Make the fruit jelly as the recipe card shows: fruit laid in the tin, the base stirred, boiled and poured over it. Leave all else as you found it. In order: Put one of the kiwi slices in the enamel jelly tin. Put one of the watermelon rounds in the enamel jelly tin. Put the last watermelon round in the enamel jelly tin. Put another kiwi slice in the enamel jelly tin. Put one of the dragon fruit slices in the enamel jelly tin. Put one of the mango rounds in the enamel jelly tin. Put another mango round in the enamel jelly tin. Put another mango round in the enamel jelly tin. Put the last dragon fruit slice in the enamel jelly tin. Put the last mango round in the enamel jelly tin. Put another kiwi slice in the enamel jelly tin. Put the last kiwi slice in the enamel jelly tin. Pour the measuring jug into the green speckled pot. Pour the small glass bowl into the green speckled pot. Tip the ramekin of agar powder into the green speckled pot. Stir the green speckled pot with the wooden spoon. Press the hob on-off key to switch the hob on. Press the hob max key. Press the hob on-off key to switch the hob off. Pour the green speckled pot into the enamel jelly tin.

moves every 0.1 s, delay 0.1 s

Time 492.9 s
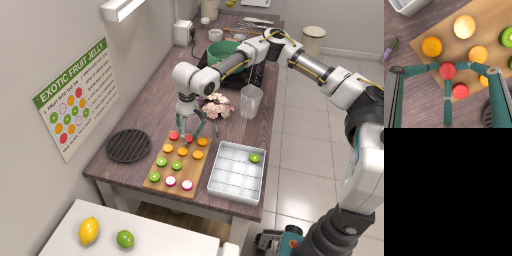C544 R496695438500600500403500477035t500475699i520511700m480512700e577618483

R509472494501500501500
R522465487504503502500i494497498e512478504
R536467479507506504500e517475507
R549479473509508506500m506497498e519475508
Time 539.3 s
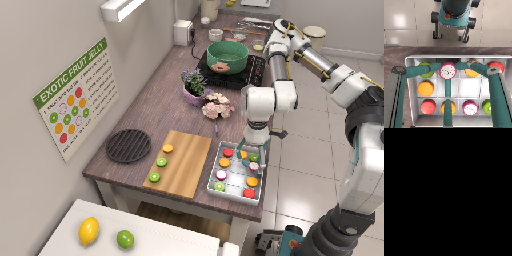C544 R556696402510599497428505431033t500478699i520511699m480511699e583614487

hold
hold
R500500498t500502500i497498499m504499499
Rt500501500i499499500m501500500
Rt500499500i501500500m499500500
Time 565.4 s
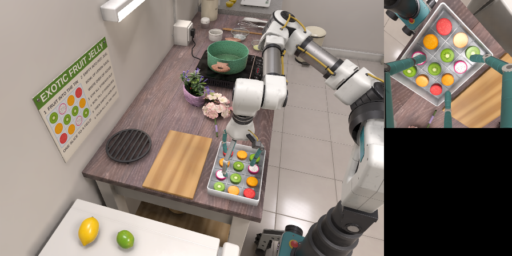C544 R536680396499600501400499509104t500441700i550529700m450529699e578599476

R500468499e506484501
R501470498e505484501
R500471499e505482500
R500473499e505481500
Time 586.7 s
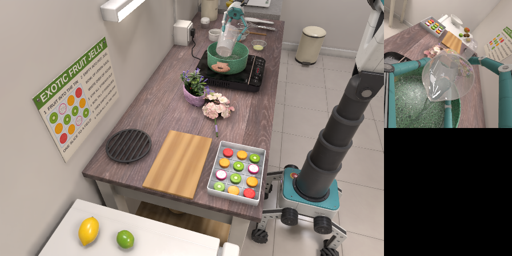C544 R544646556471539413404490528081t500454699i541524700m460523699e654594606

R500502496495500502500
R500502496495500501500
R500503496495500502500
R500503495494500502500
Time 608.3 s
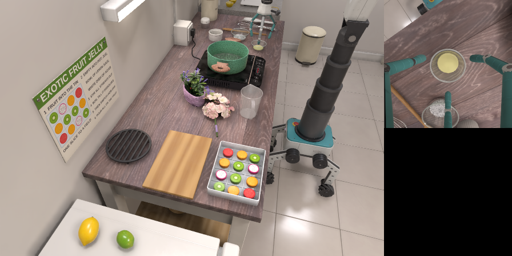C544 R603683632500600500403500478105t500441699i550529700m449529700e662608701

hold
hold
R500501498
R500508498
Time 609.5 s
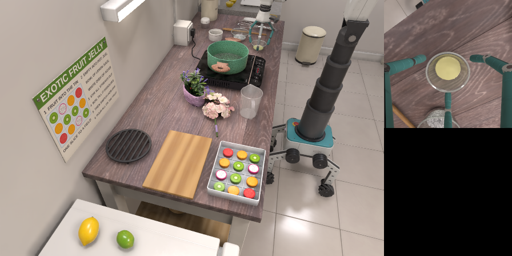C544 R602693632500600500403500477105t500441699i550529700m449529700e662612700

hold
hold
hold
hold
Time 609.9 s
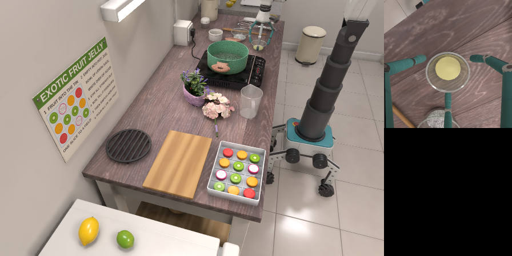C544 R603693632500600500403500477105t500441699i550529700m449529700e663612700

Rt500506500i496497500m504497500
hold
Rt500506500m504498500
Rt500505500i496498500m504498500
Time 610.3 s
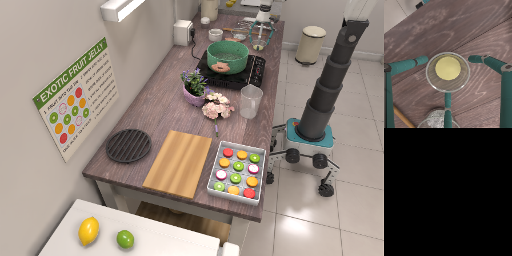C544 R603693632500600500403500477095t500447699i547527700m453527700e663612700

Rt500505500i496498500m504498500
Rt500505500i496498500m504498500
Rt500505500i496497500m504498500
Rt500505500i496497500m504498500
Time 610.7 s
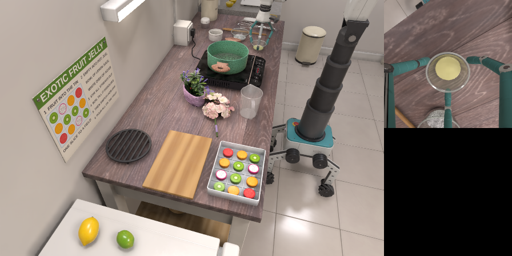C544 R603693632500600500403500477084t500453699i542525700m457525700e663612700

Rt500505500i496497500m504497500
Rt500500501i496498500m504497500
Rt500503500i495498500m504497500
Rt500508499i490495499m509495499
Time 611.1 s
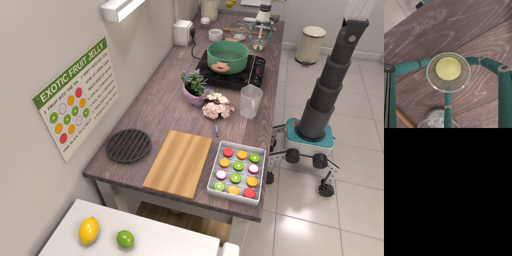C544 R602693632500600500403500477080t500454700i540523700m459523700e663612700

Ri491495499
hold
Ri492494499m509495499
hold
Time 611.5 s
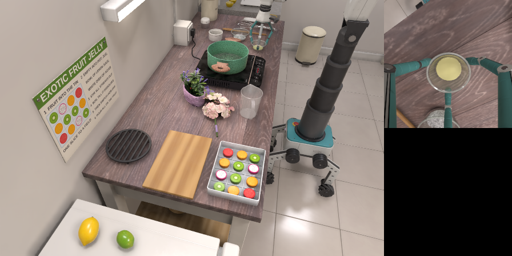C544 R603693632500600500403500477078t500456699i540523700m460524700e663612700

hold
hold
hold
hold
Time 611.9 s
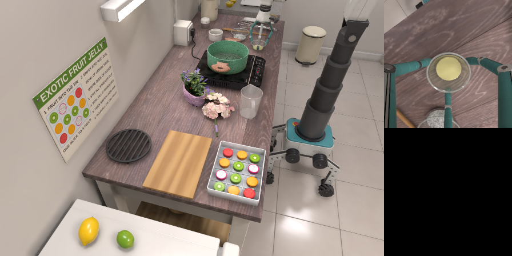C544 R603693632500600500403500477078t500456699i540523700m460524700e663612700

hold
R500487498
R498474495
R490460486499500501500
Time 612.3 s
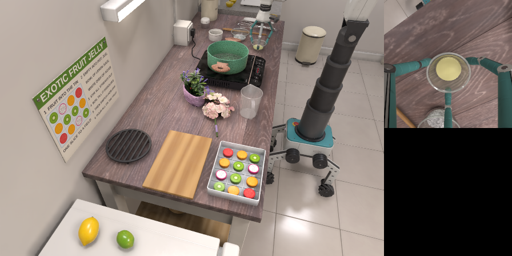C544 R602690632500600500403500477078t500456699i540523700m460524700e662610700

R482454475497500501500
R475452465496500501500
R472453460496500501500
R471454459496500501500
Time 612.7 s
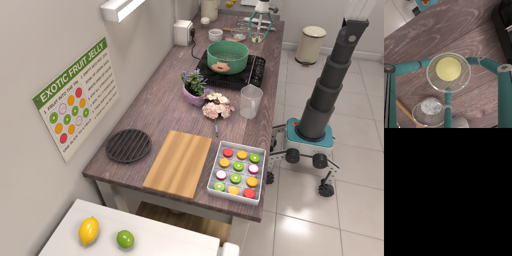C544 R595674621499600496403498478078t500456699i540523700m460524700e652606695

R471454459495500501500
R470455458494500502500e467482477
R469458456494500502500
R467465454494500502500
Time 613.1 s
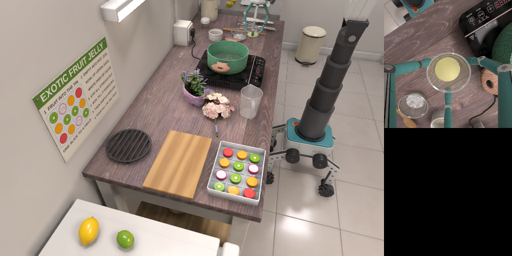C544 R584659607497599490403495478078t500456699i540523700m460524700e640601687

R464473451494500502500
R462482448494500502500
R461489446494500503500
R461495446493500503500
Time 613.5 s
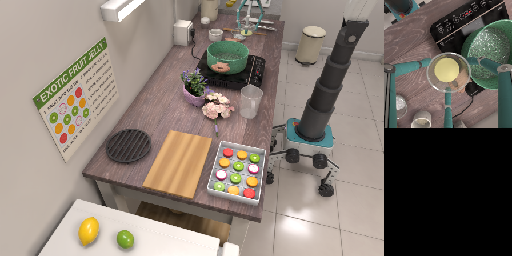C544 R570652589495598483403492478078t500456699i540523700m460524700e628598672

R461501446493500503500
R462509447493500503500
R463516448494500503500e483506455
R464521450494500503500e486507455
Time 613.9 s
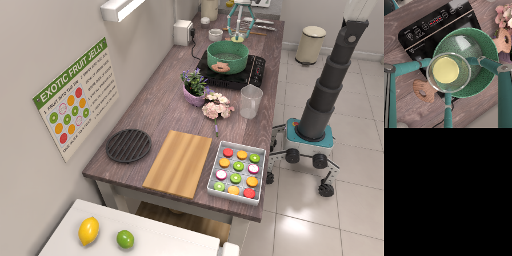C544 R556654570493597475403488479078t500456699i540523700m460524700e621600656

R465522453494500503500e488506456
R471520459494500503500
R477516468
R487509481
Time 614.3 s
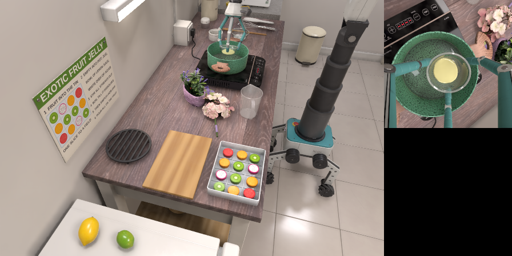C544 R544662554491594468403484480078t500456699i540523700m460524700e617602642

R495503491499500501500
hold
hold
R501499500
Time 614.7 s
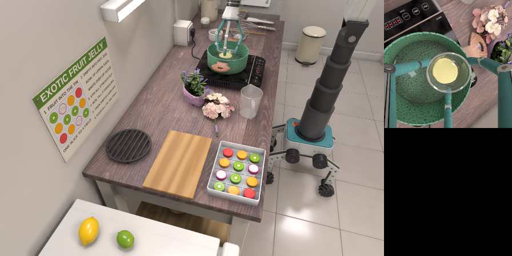C544 R543663553491594468403483480078t500456699i540523700m460524700e617602639

hold
hold
hold
hold
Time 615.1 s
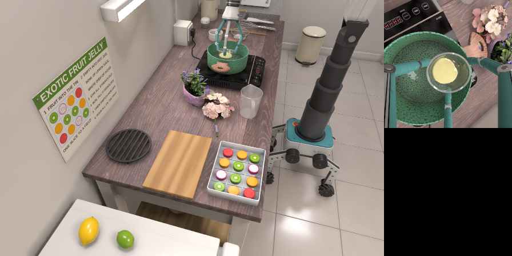C544 R543663553490594467403483480078t500456699i540523700m460524700e617603640

hold
hold
hold
hold
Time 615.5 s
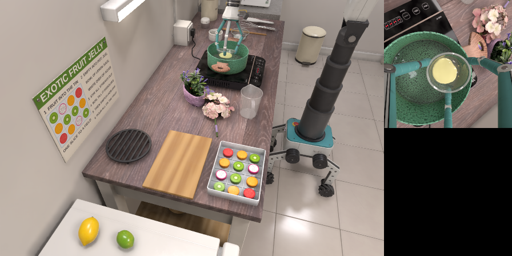C544 R543663553490594467403483480078t500456699i540523700m460524700e617603640

hold
hold
hold
hold
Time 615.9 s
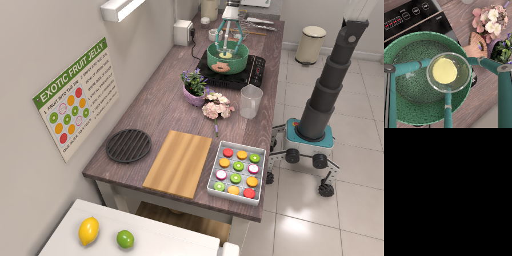C544 R543663553490594467403483480078t500456699i540523700m460524700e617603640

hold
hold
hold
hold
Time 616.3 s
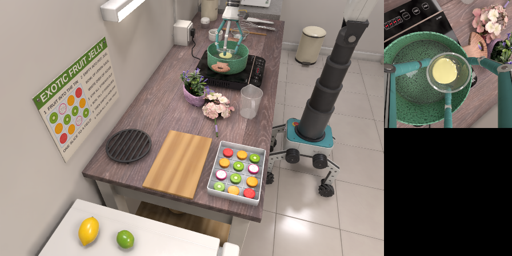C544 R543663553490594467403483480078t500456699i540523700m460524700e617603640

hold
hold
hold
hold
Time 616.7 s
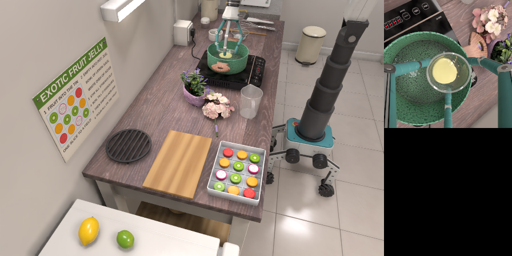C544 R543663553490594467403483480078t500456699i540523700m460524700e617603640

hold
hold
hold
hold
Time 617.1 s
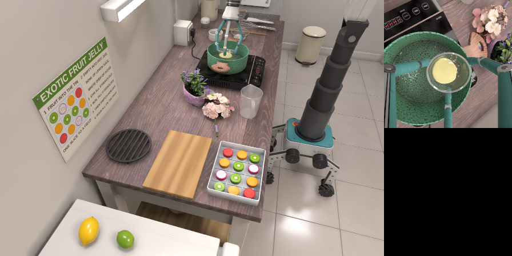C544 R543663553490594467403483480078t500456699i540523700m460524700e617603640

hold
hold
R501496499493500503500
R502494500485500505500m509496499
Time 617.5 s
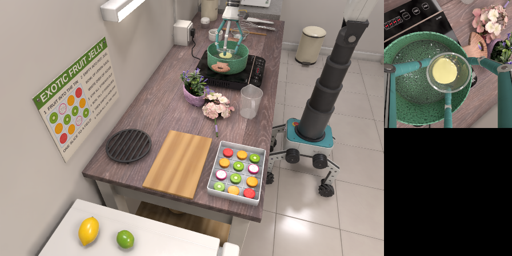C544 R543662552490593466404482480078t500456699i540523700m460524700e617603641

R503493503479500506500
R503493506478500506500
R503493507478500507500
R503494507478500507500
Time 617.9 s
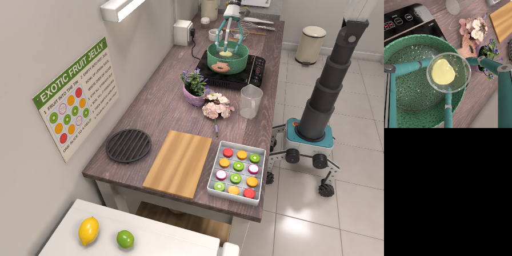C544 R543660553483581444405471486078t500456699i540523700m460524700e625613653

R504495507478500507500
R504495507478500507500
R504496507478500507500
R503497507478500507500
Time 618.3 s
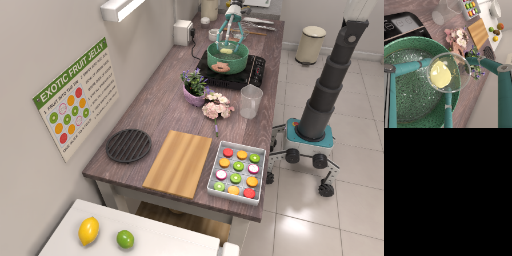C544 R544657554477561425408460496078t500456699i540523700m460524700e635624662

R503498507478500506500
R503498508478500506500
R504499508478500507500
R504500508478500507500
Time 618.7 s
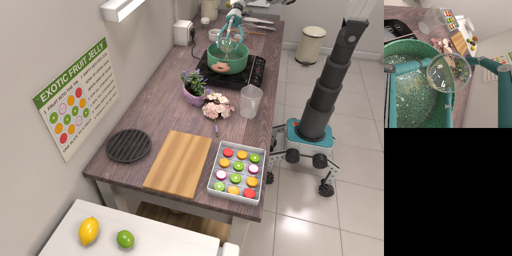C544 R544655557473537411412454507078t500456699i540523700m460524700e645635665

R504500508478500507500
R503499507478500507500
R503497507478500507500
R504496507479500506500e514521480
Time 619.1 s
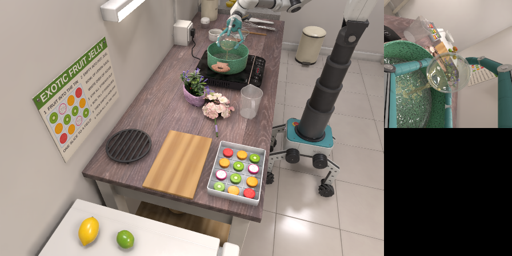C544 R545653560471510405416450520078t500456699i540523700m460524700e653645660

R503495504485500505500
R502497502
hold
hold
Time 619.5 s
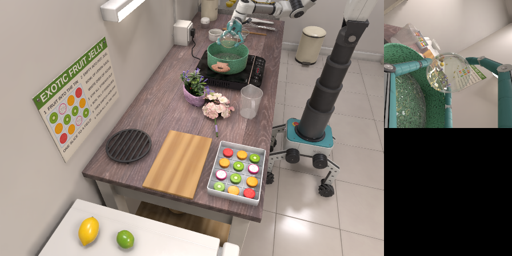C544 R546651561471496404418450527078t500456699i540523700m460524700e655648657

hold
hold
Rt500506499i491494498m508494499
hold
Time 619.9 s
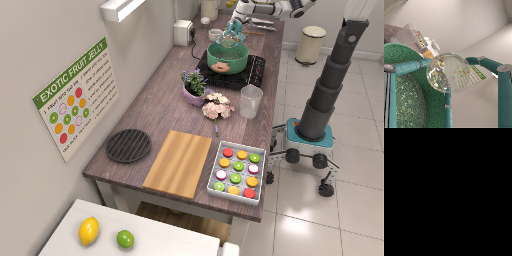C544 R546651561471497404418450527078t500456699i540523700m460524700e655648657

hold
hold
Ri492495499m510496499
hold
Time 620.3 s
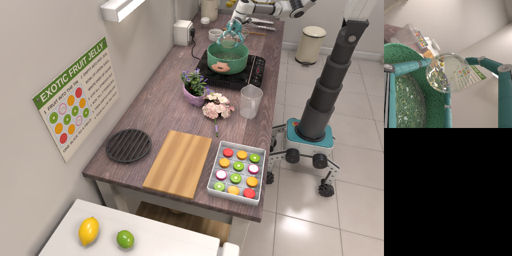C544 R546651561471497404418450527078t500456699i539523699m459523700e655648657

hold
hold
hold
hold
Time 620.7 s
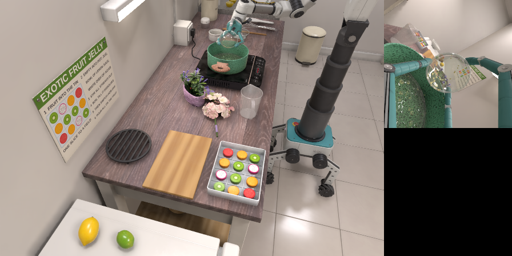C544 R546651561471497404418450527078t500456699i539523699m460523700e655648657

hold
hold
hold
hold
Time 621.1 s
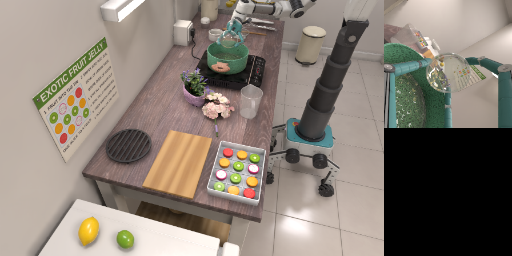C544 R546651561471497404418450527078t500456699i539523699m460523700e655648657

hold
hold
hold
hold
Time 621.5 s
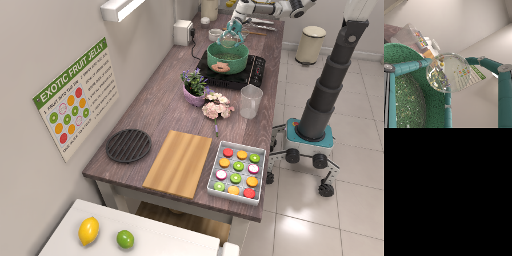C544 R546651561471497404418450527078t500456699i539523699m460523700e655648657

hold
hold
hold
hold
